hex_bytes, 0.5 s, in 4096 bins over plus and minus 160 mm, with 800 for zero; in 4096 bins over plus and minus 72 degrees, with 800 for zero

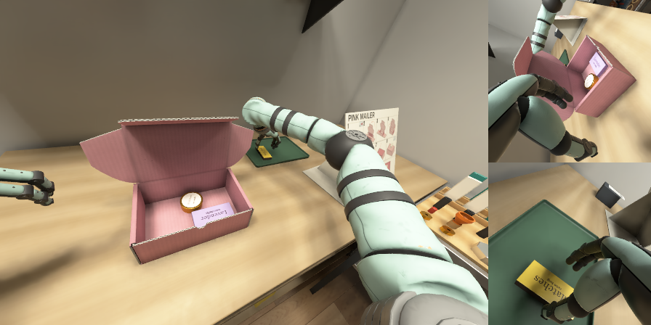R 146 341 592, -4 98 20, 94 -3 33, 61, tips 13 2 105, 18 76 105, 3 76 105. L -276 222 129, 0 95 32, -82 19 -55, 61, tips 12 -3 104, 18 -76 105, 3 -76 105. Base. Head -32 22. Camera 389, 10 60 80, 99 -16 0

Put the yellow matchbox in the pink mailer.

7B97FE94F8008008005D280281A8017FF7E580080B7DC8008057FC7FC8008008003CA800800800800800800800800800800800800800800
